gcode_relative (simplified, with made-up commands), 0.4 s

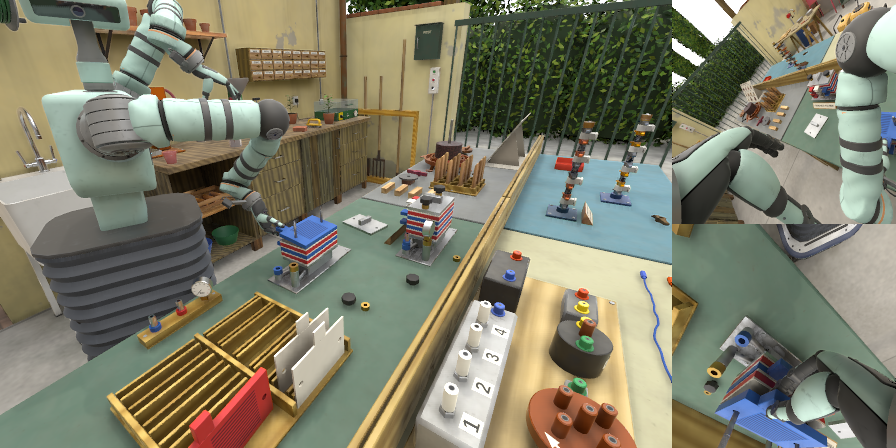R 362 -206 125, 44 -90 -8, 19 18 -97, 6, tips 11 29 106, 19 46 106, 8 49 107. L 283 -46 452, -1 1 -100, -100 -3 1, 81, tips 13 10 103, 18 -89 104, 3 -90 105. Base. Camera 106 -1010 537, 43 79 -44, 87 -49 -3

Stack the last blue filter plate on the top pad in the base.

T1 G91 G1 X-1.8 Y4.1 Z4.5 A0.0 B0.0 C0.0 S9.2
T1 M100 (thumb) -3.3 -30.3 11.9
T1 M100 (index) 2.4 14.8 4.9
T1 M100 (middle) 4.7 17.0 7.5
T2 G91 G1 X0.0 Y-0.3 Z0.0
